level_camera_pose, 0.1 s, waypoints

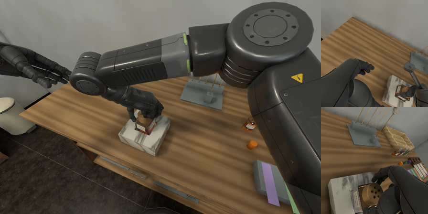R -50 344 286, 0 100 -1, 94 0 34, 61, tips 15 9 125, 24 84 125, 6 85 125, -10 41 64, -21 39 58. L -263 189 281, 76 64 -7, 22 -36 -91, 96, tips 15 12 123, 21 -106 124, 4 -106 125, -13 -107 122, -28 -104 102. Base. Head -4 36. Camera 458, 1 72 69, 100 -2 0
R488586322500600499594500534061t500500500i500500500m500500500r500500500l500500500 L434547320576564493522464409096t500500500i500500500m500500500r500500500l500500500 B500500500 E500500

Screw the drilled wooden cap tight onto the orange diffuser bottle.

R488586322500600500564500577062t500499500m500501500r500500501l501500501 L434547320576564494523464409096 E499499
